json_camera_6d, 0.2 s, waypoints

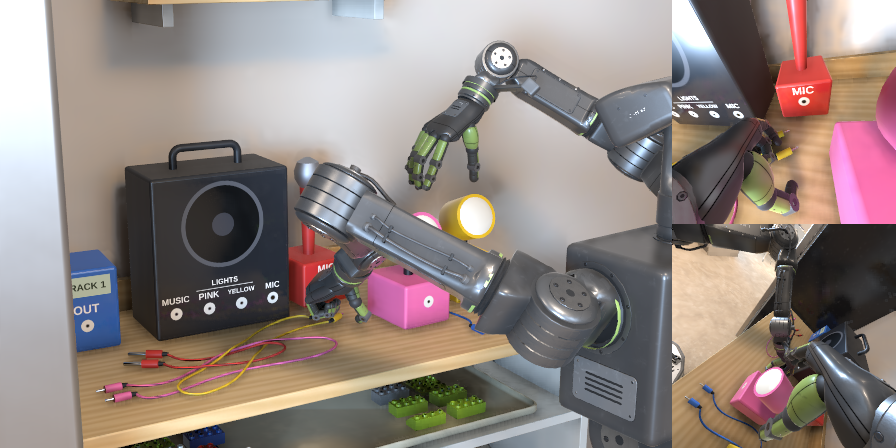R 196 -77 1764, -6 96 28, -79 13 -60, 96, tips 15 -12 123, 21 106 124, 4 106 126, -12 107 121, -28 104 102. L 12 166 1814, 23 79 57, 84 13 -53, 37, tips 15 -11 113, 15 -82 114, 6 -44 74, -10 -40 66, -21 -39 59. Base. Camera 627, 0 -97 -25
{"right": {"position": [0.196, -0.077, 1.764], "rotation": [0.611, 0.256, -0.749, -0.790, 0.131, -0.599], "gripper": 0.096, "thumb": [0.015, -0.012, 0.123], "index": [0.021, 0.106, 0.124], "middle": [0.004, 0.106, 0.126], "ring": [-0.012, 0.107, 0.121], "little": [-0.028, 0.104, 0.102]}, "left": {"position": [0.012, 0.166, 1.814], "rotation": [0.491, -0.597, 0.635, 0.840, 0.131, -0.526], "gripper": 0.037, "thumb": [0.015, -0.011, 0.113], "index": [0.015, -0.082, 0.114], "middle": [0.006, -0.044, 0.074], "ring": [-0.010, -0.040, 0.066], "little": [-0.021, -0.039, 0.059]}, "base": [0.000, 0.000, 0.000]}

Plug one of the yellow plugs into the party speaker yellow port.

{"right": {"position": [0.196, -0.077, 1.763], "rotation": [0.611, 0.257, -0.749, -0.790, 0.132, -0.599], "gripper": 0.096, "thumb": [0.015, -0.012, 0.123], "index": [0.021, 0.106, 0.124], "middle": [0.004, 0.107, 0.126], "ring": [-0.012, 0.107, 0.121], "little": [-0.028, 0.104, 0.103]}, "left": {"position": [0.013, 0.171, 1.815], "rotation": [0.490, -0.598, 0.634, 0.840, 0.131, -0.526], "gripper": 0.037, "thumb": [0.016, -0.011, 0.113], "index": [0.015, -0.082, 0.115], "middle": [0.006, -0.043, 0.075], "ring": [-0.010, -0.040, 0.066], "little": [-0.022, -0.039, 0.059]}, "base": [0.000, 0.000, 0.000]}
